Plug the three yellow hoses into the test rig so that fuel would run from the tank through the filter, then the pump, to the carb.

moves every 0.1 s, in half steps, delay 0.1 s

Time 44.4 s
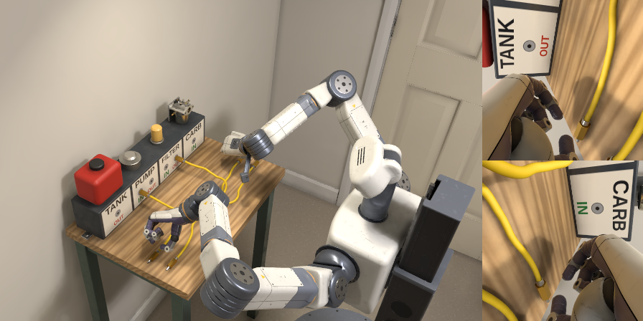C541 R515787585531576558409505541010t518529607i517565608m507544574r490540566l478539559e586727597 L457787484465576445583497444011t518471606i518435608m506456574r490460566l479461560e506732416

L500504500500496500500
R502500499500500500500 L502500499
R500500500
R498506501t500501499i500498499 L498504501t500499500i500501500
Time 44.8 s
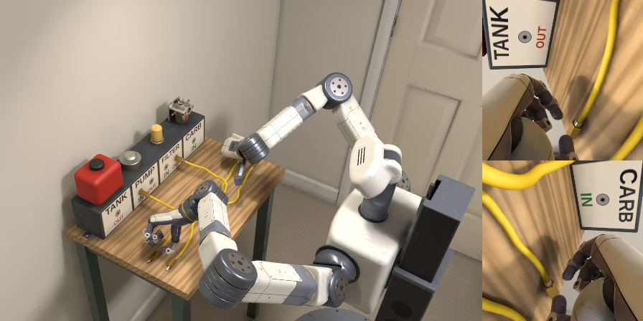C541 R516789584535576556412505548010t518529607i517565608m507544574r490540566l478539559e584728595 L458789484469575442587497450011t518471606i518435608m506456574r490460566l479461560e505731420

R497514502t500506497i501494497m500500498r500500499l501500499 L498514501t500494498i501505498m500500499r500499499l500499499
R497522502500502500500t500502499i500498499m499500500r500501500l501500500 L498522501502500499500t500498500i500501500m499500500r500499500l500499500
R497526502t500507498i501494498m500500498r500500498l501500499 L498524501502502499500t500493498i501506498m500500498r500500498l500500498
R498524501t500499501i500500501m500500501r500500501l500500501 L500524500t500501500i500501500m500500501r500500501l500500501
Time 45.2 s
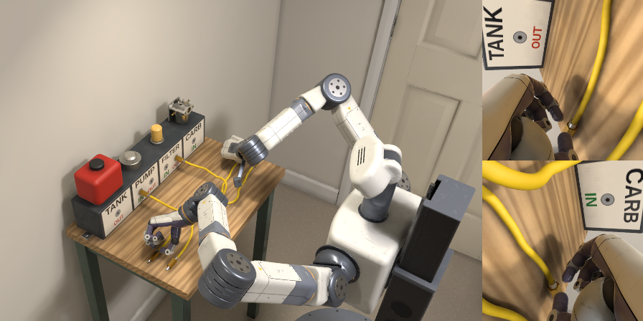C541 R515791585535575555413505548004t518533605i518561606m506544573r490540565l479539559e583729596 L458791484469576442587497450006t518468605i518438607m506456573r490459566l479461559e504732420

R500520500498500501500t501504499i501495499m500500499r500500499l500500499 L500520500t500495498i501506498m500500499r500500498l500500499
R501512502t500496502i500503502m500500502r500500501l500500501 L500512500t499503501i499498501m500500502r500500501l500500501
R501508502i499503502 L500506500i499497502m500500501
Ri499504502 L500506500t500504502i499496503
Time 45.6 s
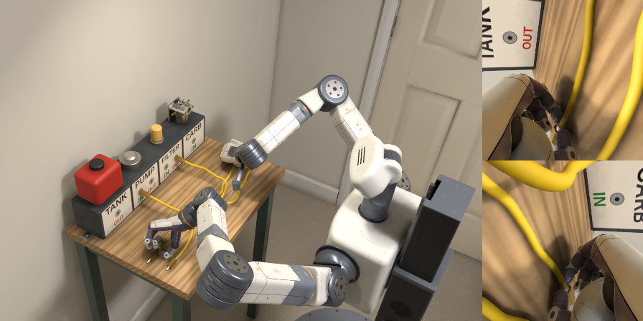C541 R515795585535576555413505549001t518535605i519559606m506544573r490540565l479539559e582731596 L457795484469576443586497449001t518465605i519441606m506456573r490460565l478461559e503733420

Ri499504503 Li499496503
Rt500498501i499504503 Li499496503
Rt500504501i500498502 Lt500496501i500502502
R499510503i500497502 L497508499i500503502
R499512503t500504500 L497510499i500504501
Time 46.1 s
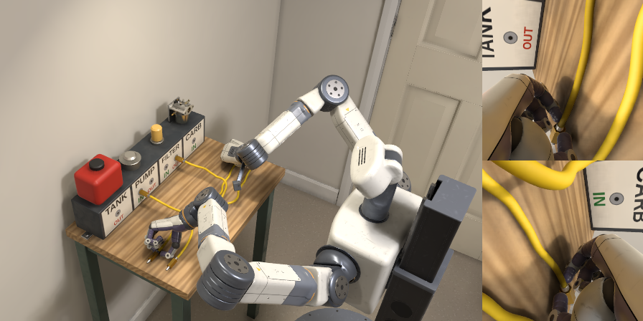C541 R515795585534576555413504549005t517532606i518560607m507544574r490540566l479539560e582731596 L458795485468576443586498449004t517468606i518440607m506456574r490460566l478461559e503733420

Rt500503500i500496501 Lt501497500i501504501
Rt501498500 Lt501502500i501504501
Li501505501
R503512501501500497500i501496501
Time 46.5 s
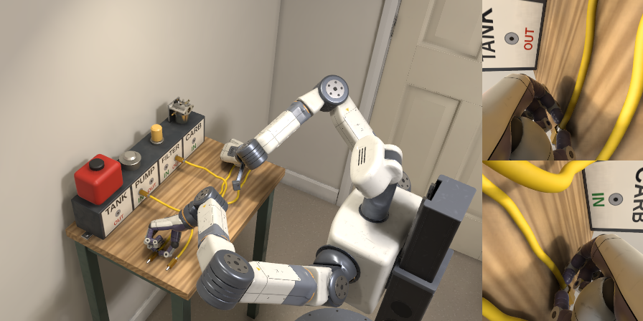C541 R515795585534576555413504549001t517535607i518558607m507544574r490540566l479539560e581731596 L457795485468576444586498449001t517465607i519442608m506456574r490460566l478461559e503733420

R503512501i500496501 L501512497498500497500i500505500
Li500505500
Rt500502499i500499500
Rt501508496i501494497m500500498r500500498l500500499
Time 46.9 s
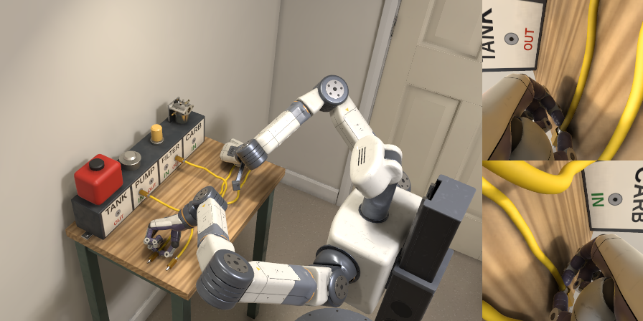C541 R515795585534576555413503549002t517533607i519556607m507544574r490540566l479539560e581731596 L457795485469576444586498449001t517467607i519445608m506456574r490460566l478461559e503733420

Rt502514493i502489494m500500497r500500497l500500497 Li500505500
Rt502516492i503486493m500500497l501500497
Rm500500497r500500497 Lt500499499i500501500
Rm500500497r500500497l501501498 Lt501492496i501506496m500500499r500500499l501500499
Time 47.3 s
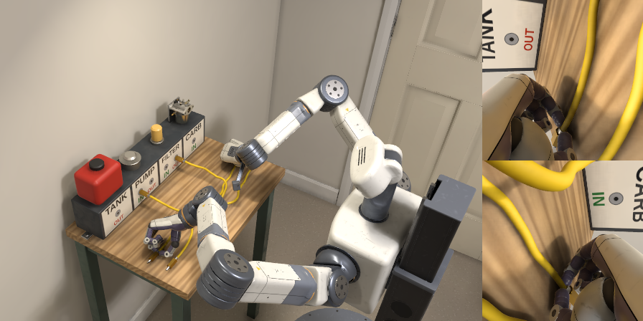C541 R515795585534576555413504549000t518538605i519554605m507544572r490540563l479539557e581731596 L457794485469576443586498449001t517467607i519446608m506456574r490460566l478461559e503733420

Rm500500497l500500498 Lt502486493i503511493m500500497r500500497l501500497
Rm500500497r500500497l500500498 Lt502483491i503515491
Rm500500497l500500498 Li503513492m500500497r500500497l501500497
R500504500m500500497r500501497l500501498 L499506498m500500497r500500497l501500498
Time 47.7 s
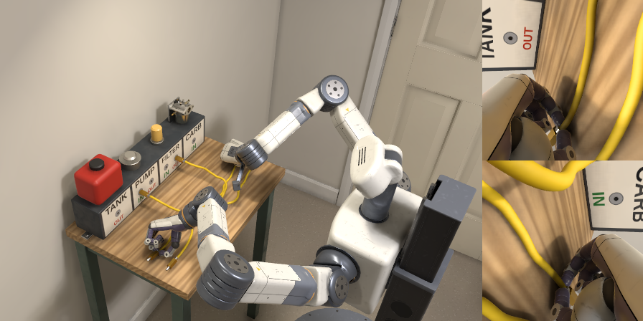C541 R515795585534576555413504549000t518538605i519555606m507544568r490540560l479540555e581731596 L458795485469576443586497449000t518465606i519447606m506456572r490460563l479461557e503733420

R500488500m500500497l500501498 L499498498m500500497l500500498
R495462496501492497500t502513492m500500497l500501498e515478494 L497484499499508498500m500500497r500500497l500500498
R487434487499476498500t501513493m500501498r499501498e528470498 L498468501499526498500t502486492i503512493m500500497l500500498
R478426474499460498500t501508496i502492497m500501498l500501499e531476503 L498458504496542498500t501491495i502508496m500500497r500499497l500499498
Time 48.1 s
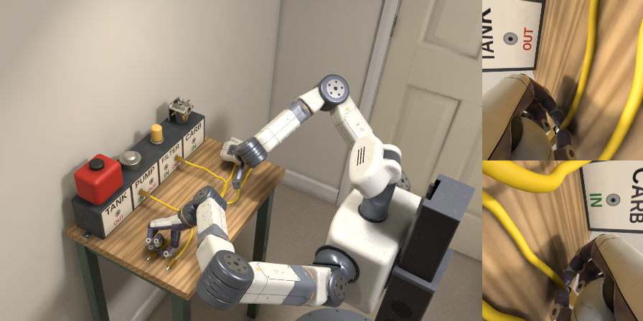C541 R514792585534576556412505547000t518538606i519554606m507544564r490541558l479541552e583729596 L457794485468576444585496447000t518464606i519447606m507456568r490460560l479461555e504733419

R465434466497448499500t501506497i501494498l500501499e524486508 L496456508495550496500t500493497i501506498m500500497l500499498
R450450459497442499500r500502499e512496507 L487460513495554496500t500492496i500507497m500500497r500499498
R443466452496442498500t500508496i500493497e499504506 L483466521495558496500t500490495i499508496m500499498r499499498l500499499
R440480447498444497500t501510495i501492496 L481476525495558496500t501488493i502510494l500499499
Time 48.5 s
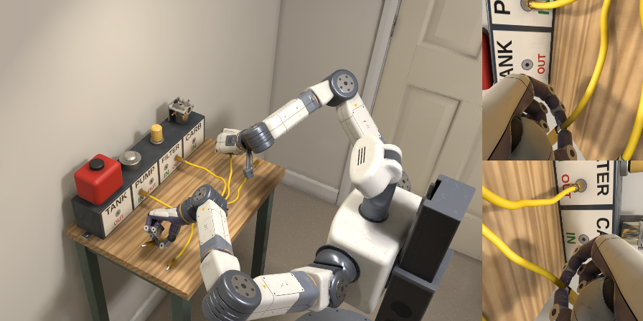C541 R507778578514577563401506514000t518537606i519554607m507545562r490542556l478542551e588726597 L455785487453576455562492422000t518465607i520447607m507456564r490459558l479460552e508737408

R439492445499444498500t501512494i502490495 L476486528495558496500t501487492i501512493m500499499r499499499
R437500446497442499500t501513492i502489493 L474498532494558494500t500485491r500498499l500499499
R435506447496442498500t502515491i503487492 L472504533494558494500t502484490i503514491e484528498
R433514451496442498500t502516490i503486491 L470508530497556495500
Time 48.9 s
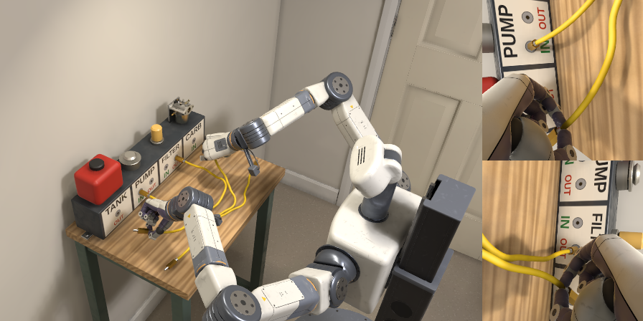C541 R492775566489577562404508472000t518537607i519554607m507545562r490543556l478542551e583730597 L450781494440576475524487404000t518465607i519448607m507455563r490458556l478459551e507742404

R431524455496442498500e466546506 L467514527497558495500
R434530467497442499500e468552510 L468516524495558496500
R443536480497442499500e471564517 L473518521495558496500
R455540494497446499500e476568521 L478516517496554498500
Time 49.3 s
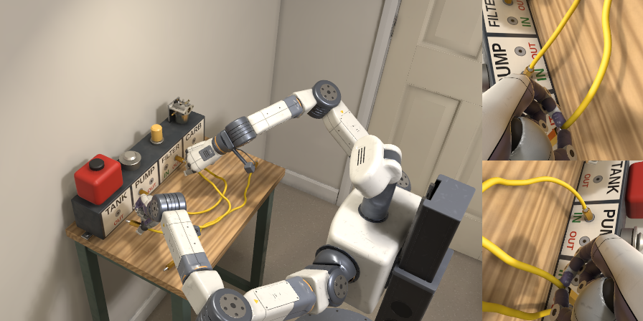C541 R477779557466579551424509435000t518537607i519554607m507545562r490543556l478542551e576739598 L444784501438578498483484403000t518465606i519448607m507455563r490457556l478458551e503747406

R469536504497456499500 L483512511496546498500
R482524505497470499500 L490508507499532498500t501485492i503512493
R495510503498486501500t502515491i503487492 Lt501489495i502508496
R500502500t501510494i502491495 L500502500500504500500t500492496i501506497
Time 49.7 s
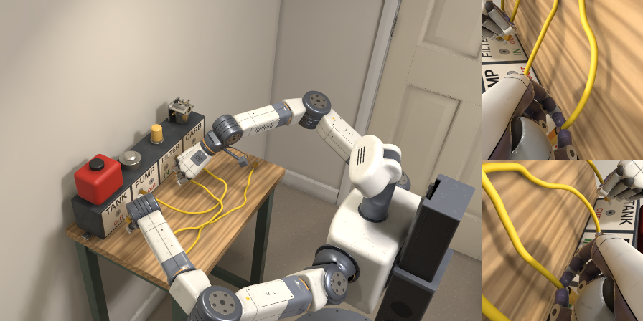C541 R470786556453580536448508415000t518537607i519554607m507545562r490543556l478542551e572752602 L440786504442580516452483414000t518465607i519448607m507455563r490457556l478458551e499751410

Rt501508496i501493497 Li501507497
L500500500
hold
hold
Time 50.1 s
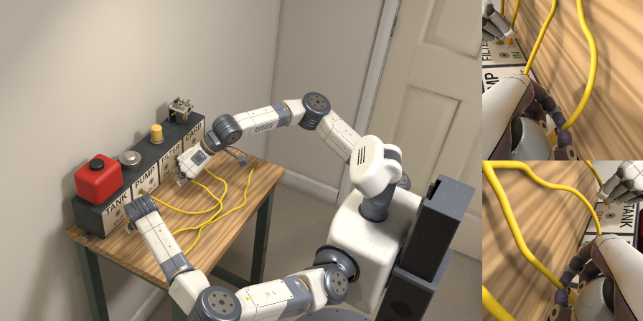C541 R469787556452580535450508414000t518537607i519554608m507545562r490543556l478542551e572752603 L440787504442580517451483415000t518465607i519448608m507455563r490457556l478458551e498751410

R497498502500504500500 L498500504498500501500t500491495
R492496503500508500500 L494500506498498501500
R491496504500510500500 L490502507
R491496504502510499500 L490502507500496500500
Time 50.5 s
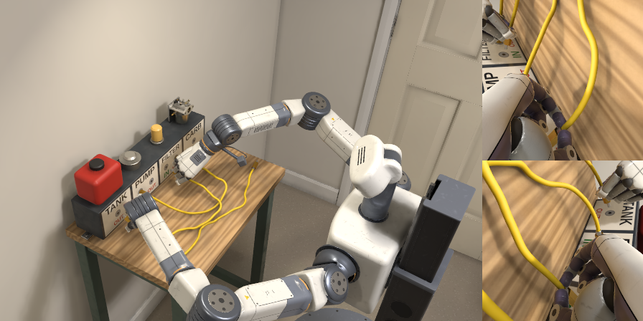C541 R469786556453580536447508415000t518537607i519554608m507545562r490543556l478542551e572752602 L439787505442579516451482415000t518465607i519448608m507455563r490457556l478458551e498750411

R489498505502508499500 L488500508
R487500506500506500500 L488500508
R488500508 L488500508
R491500504 L492500506
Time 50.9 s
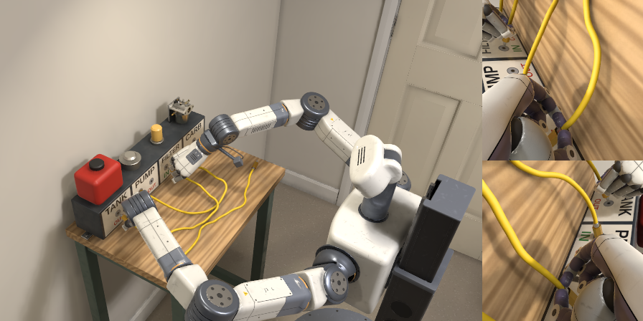C541 R466786557455580540442508419000t518537607i519554608m507545562r490543556l478542551e570751600 L437787506441580515453482414000t518465607i519448608m507455563r490457556l478458551e497750414

R492498503 L493496504
R492494503 L493490504
R491492504t501509495 L494488506
R490492507t501511494i502491495 L494488509t501489494i502508495
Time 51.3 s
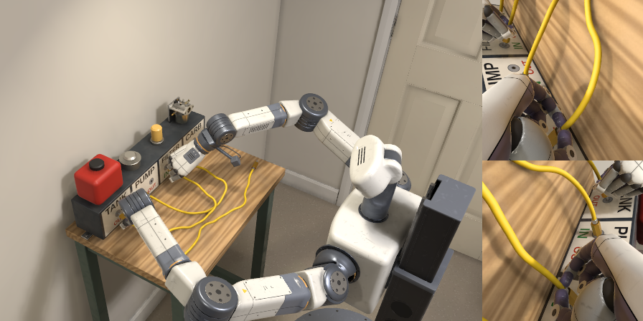C541 R465785558456580540442508419000t518537607i519554608m507545562r490543556l478542551e569751599 L435786507441580515453482414000t518465607i519448608m507455563r490457556l478458551e497749415

Rt501512493i502490494 L493492507t501488493i502510494
Rt501514492i502489493 Lt501486493i502511494
Rt501515491i501487492 L493498504t501485492i503512493
Rt502517490i502486491 Lt501483491i502513492
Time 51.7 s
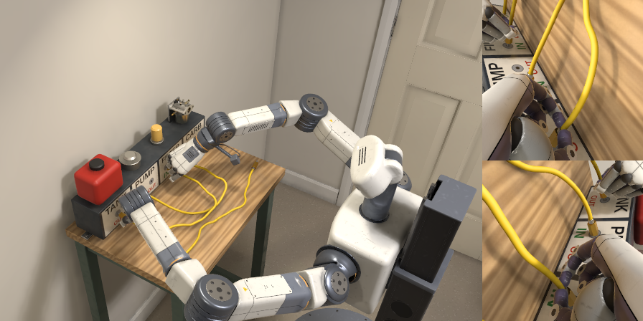C541 R465784558456580540442508419000t518537607i520553607m507545562r490543556l478542551e569751598 L436785508441580515453482414000t518465607i520448607m507455563r490457556l478458551e496748416

Lt501483490i503514491
R491502508 L490500507
R485504513 L485502510
R479506519 L479504512
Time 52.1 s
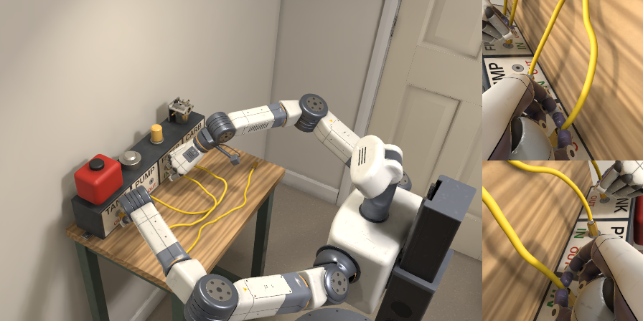C541 R464784558455580540442508419000t518537606i519553607m507545562r490543556l478542551e569751598 L435784508441580515453482414000t518465607i519448607m507455563r490457556l478458551e496748416

R476508521 L477504513
R474508525 L473506513
R471512529 L470508516
R470512530 L468508517t501483491
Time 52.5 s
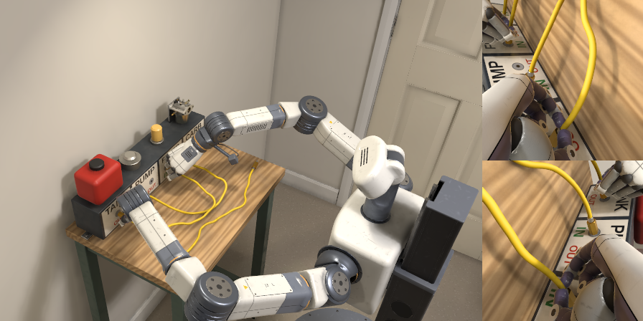C541 R463784558455580539443508418000t518537605i519553606m507545562r490543556l478542551e567753597 L434785508442580515453482414000t519465606i519448606m507455563r490457556l478458551e495748418

R476512526i503487493e497500495
hold
Rt501517492 L473510511
hold
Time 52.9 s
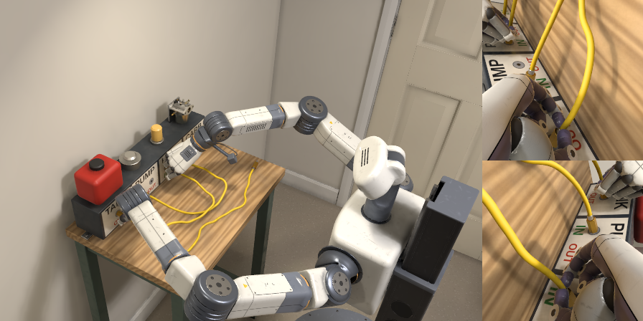C541 R462784559455580539443508418000t518537605i519553606m507545562r490543556l478542551e567753597 L434785509441579515453482414000t519465605i519449606m507455563r490457556l478458551e495748419

R480510523 L477508508
R489506512 L486504505
R496502505 L496502501
R504500499 L502498499
R507498496 L505496497
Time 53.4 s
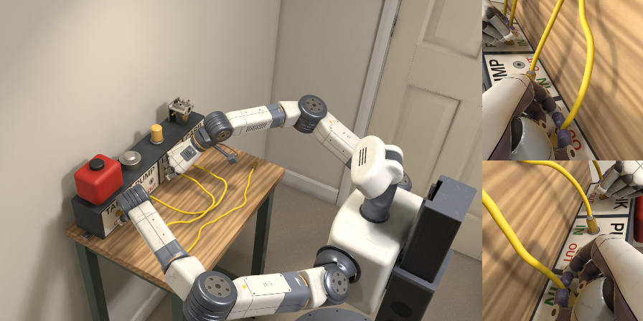C541 R462784559455580540442508419000t518537606i519553606m507545562r490543556l478542551e568752597 L434784509441579515453482414000t518465606i519449606m507455563r490457556l478458551e496748418

Rt502516491
Rt501513493i502489494 L503498498t501484491i503513492
Rt502514492i503488493 Lt501488494i502509495
Rt502516490i503486491 Li502510494
Rt502515491i503487492m500500501 Lt501489494i502509495
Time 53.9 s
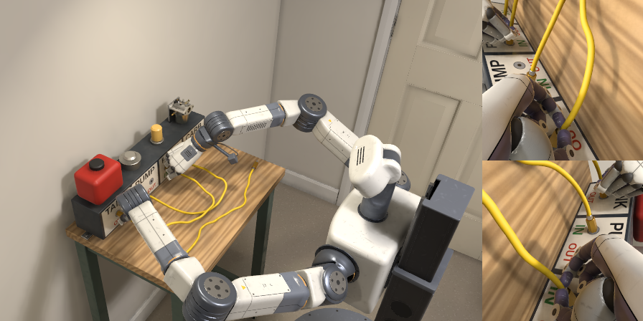C541 R463784559455580540442508419000t518538607i519554608m507545562r490543556l478542551e568751598 L434784509441579515453482414000t518465607i519448608m507455563r490457556l478458551e496748417

R502500496t501507495i501495496m500499504r500499502l501498502 L500500500t501494497i501502497m500500502r500501502l501501503
R501498497t500497499i499506499m499501507r500498506l501498506 L498498501t500502500i499492499m500501507r500502506l501503505
R499496498t500492500i499511500m499499509r500498509l501498508 L498496501t500506500i499488500m500501510r500502509l500501506
R502490496t500490501i499512501r500498507 L500490500500500500500t499508501i498488500r500502507l500501504
R509482496t500493500i499507501m500499504r500499505l500499504 L505484497t499507501i499493501m499500505r500501505
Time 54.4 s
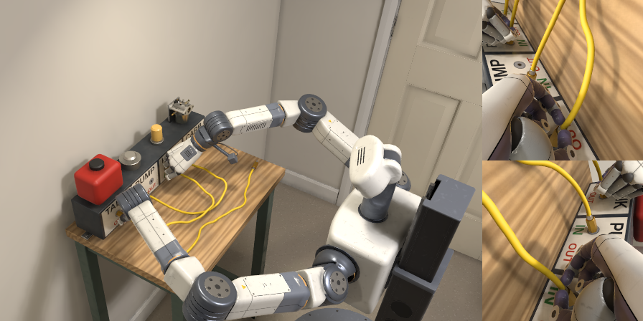C541 R463784559456580540442508419003t517534607i518559607m506545569r490541561l479540556e568751597 L434784509441580515453482414003t518466607i518441607m507456569r490459561l478460555e496748417

R519476499500506500500t500498500i499502500m500500502r500500502 L512480492500492500500t499503499i499498500r500500502l500500502
R533470502501520502500m500500502r500500501 L520474487504476502500t500500499r500500501
R551468507502536503500i500499500e538440503 L528470481505462504500t500499499i500501500m500500501
R569470513502546503500 L539470471505450504500l501500501
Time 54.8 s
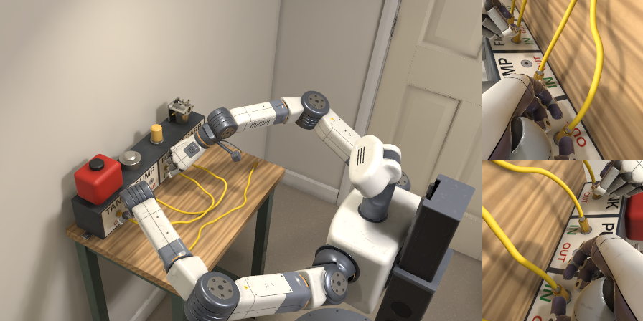C541 R467779559458580543437508423011t517528607i517566608m506543573r490540566l479539560e571747598 L436780507440579511460482410012t517472607i517434608m506456574r490460566l478460558e498746415

R582476522502552503500 L550474464506444506500
R592484529502554503500 L557480459506444506500l501501501e540482456
R597490533502554503500 L559488455506442506500e536488461
R597496533502554503500 L560494452505442504500
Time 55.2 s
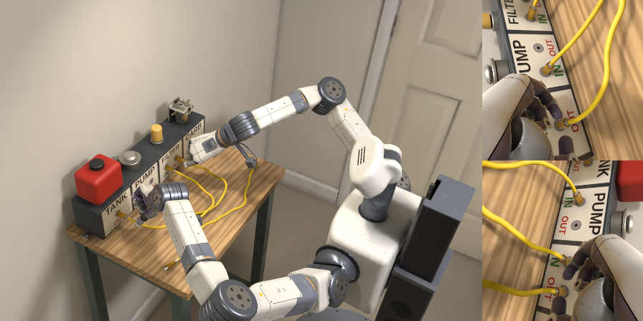C541 R484774564473578557414507450011t518529607i517565608m506543574r490540566l479539560e582733599 L446774499436577491497486401011t517472606i517435608m506456574r490460566l479460559e507741406

R598502535501554502500 L561500451508442504500
R598506535501554502500e544464497 L560506452508442504500
R597512536501554502500e540468495 L558518454505442504500
R595522533502554503500e530476494 L554530459505442504500
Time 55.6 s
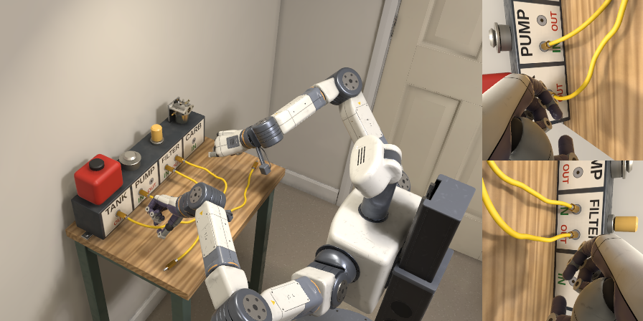C541 R506774571495577564401504486011t518529607i517565608m506543574r490540566l479539560e593725600 L459774488442575469538492408011t517471606i517435608m506456574r490460566l479461560e513739400

R586536531501554502500e517484493 L547542466505442504500
R568550526503554501500 L532552476505442504500
R546556517503550501500 L517552486505446504500
R523552509503542501500 L507544493505454504500
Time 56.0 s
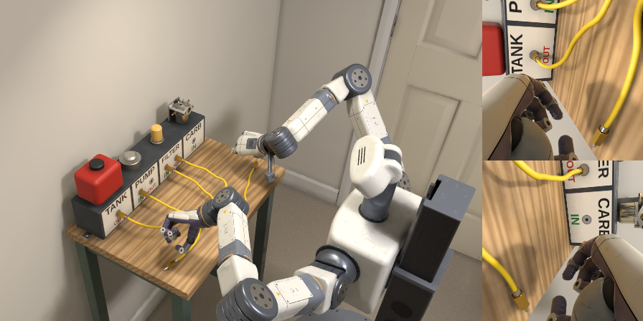C541 R525781578517576562403501525011t518529607i517565608m506543574r490540566l479539560e597722599 L469782480456575451572497431011t517471606i517435608m506456574r490460566l479461560e515732405

R509540503500530500500 L503530498504468502500
R503520501500516500500 L502512499501484502500
hold
L500500500
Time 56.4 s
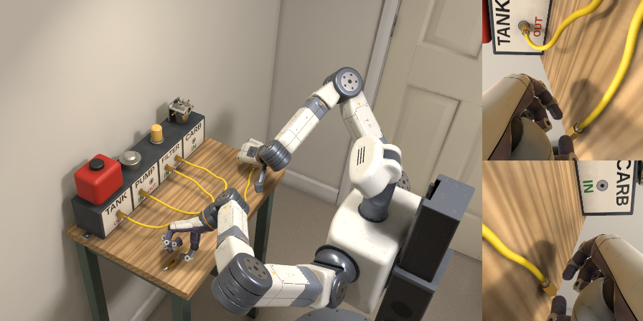C541 R528789579530576558411500546011t518529607i517565608m506543574r490540566l479539560e591723596 L471789478467576443587500450011t517471606i517435608m506456574r490460566l479461560e512727414

hold
R498502497500496500500t500501499i500499499 L500504500501502497500t500499500i500501500
R497510492500492500500t500506498i501494498m500500499r500500498l500501498 L499512496501510497500t501494498i501506498m500500498r500500498l500500499
R496520491500488500500t500501499i500498499m500501500r499500500l500500499 L498520494500516500500t500498499i500502499m501500500r500500499l499500500
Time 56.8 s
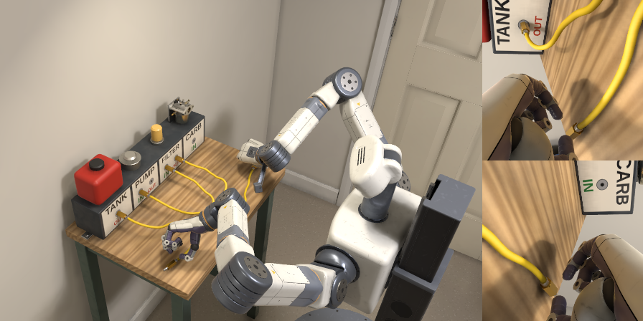C541 R528789579530576558411500546010t518529607i517565608m506543574r490540566l479539560e590723596 L471789479468576443587500450011t517471606i517435608m506456574r490460566l479461560e512727414

R497524492502486499500t500506498i501494498m500500498r500500498l500500498 L499526496500522500500t500493498i501507497m500500498r500500498l500500499
R498526497501484497500t500499501i500500501m500500501r500500501l501500501 L502526499499522498500t500502501i500500501m500500501r500500501l500500501
R499520498499486498500t501504498i501495498m500500499r500500499l501500499 L502520499500518500500t501496499i501505499m500500499r500500499l501500499
R499514498498490501500t500498501i499502501m500500502r500500501l500500501 L500514500500514500500t500503502i499497502m500500502r500500501l500500501
